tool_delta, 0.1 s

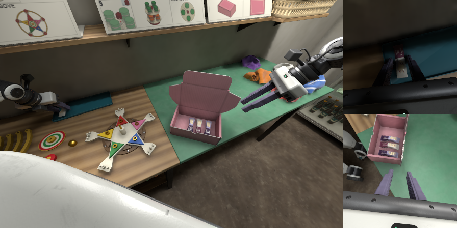R 313 339 349, -50 86 12, 28 3 96, 40. L -605 458 440, -18 86 48, 94 0 35, 42. Base. Head 18 49. Camera 1280, 0 75 66, 100 0 0

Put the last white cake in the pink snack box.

L500501500500500500474 B500500500
